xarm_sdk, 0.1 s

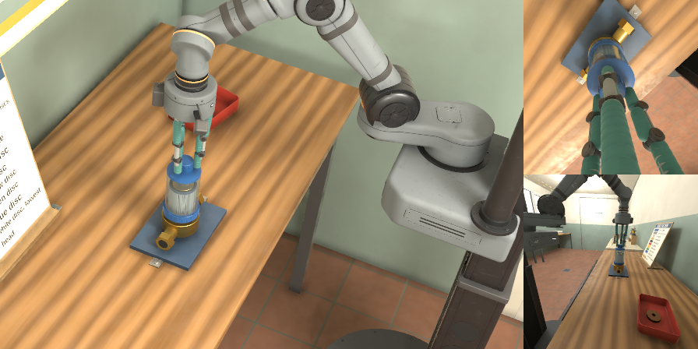R 553 241 206, 0 0 -100, -13 -99 0, 34. Camera 17 1475 1394, 21 -71 -67, -92 -38 12
arm.set_servo_cartesian([553.5, 241.3, 206.2, -180.0, 0.0, -7.4])
arm.set_gripper_position(227)

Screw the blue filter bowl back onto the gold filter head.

arm.set_servo_cartesian([553.4, 241.3, 206.3, -180.0, 0.5, -35.8])
arm.set_gripper_position(178)
